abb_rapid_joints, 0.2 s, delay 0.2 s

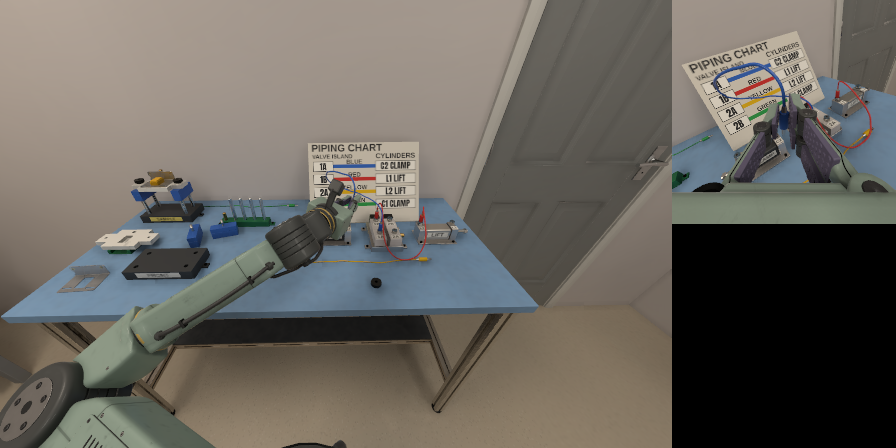R joints -57 82 68 137 -48 -49 143, 712 -205 211, 72 -67 -18, -70 -69 -21, 11. Torso joints 591. Base. Camera 241 -25 488, 79 -24 -57, -29 -96 0
MoveAbsJ [-57.1,81.5,67.7,137.4,-48.0,-48.8,143.3], vmax, fine, tool0;
g_MoveTo 11.4;
Set_torso [590.6];
Set_base [0.0,0.0,0.0];

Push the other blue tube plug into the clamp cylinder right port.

MoveAbsJ [-63.2,86.2,83.5,122.5,-52.0,-10.3,151.3], vmax, fine, tool0;
g_MoveTo 0.0;
Set_base [-0.1,-0.1,0.0];
